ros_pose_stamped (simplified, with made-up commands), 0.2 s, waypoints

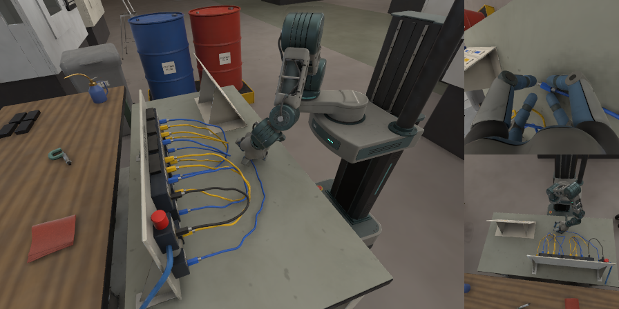R 456 -27 30, 0 -63 -78, 71 55 -44, 33, tips 0 -27 158, 26 0 158, 0 26 158, -26 0 158. Base. Camera 693 653 632, -18 -74 -65, -96 28 -6
pose: {position: {x: 0.4564, y: -0.0271, z: 0.0303}, orientation: {x: 0.363, y: 0.870, z: -0.309, w: 0.127}}
gripper: {position: 0.0335}
thumb: {thumb_x: 0.0000, thumb_y: -0.0266, thumb_z: 0.1575}
index: {index_x: 0.0263, index_y: 0.0000, index_z: 0.1576}
middle: {middle_x: 0.0000, middle_y: 0.0259, middle_z: 0.1577}
ring: {ring_x: -0.0261, ring_y: 0.0000, ring_z: 0.1575}
base: {forward: 0.0000, left: 0.0000, turn_left: 0.000}

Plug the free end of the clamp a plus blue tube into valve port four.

pose: {position: {x: 0.4562, y: -0.0271, z: 0.0304}, orientation: {x: 0.363, y: 0.870, z: -0.308, w: 0.127}}
gripper: {position: 0.0311}
thumb: {thumb_x: 0.0000, thumb_y: -0.0241, thumb_z: 0.1575}
index: {index_x: 0.0238, index_y: 0.0000, index_z: 0.1576}
middle: {middle_x: 0.0000, middle_y: 0.0235, middle_z: 0.1577}
ring: {ring_x: -0.0238, ring_y: 0.0000, ring_z: 0.1576}
base: {forward: -0.0001, left: 0.0000, turn_left: 0.000}
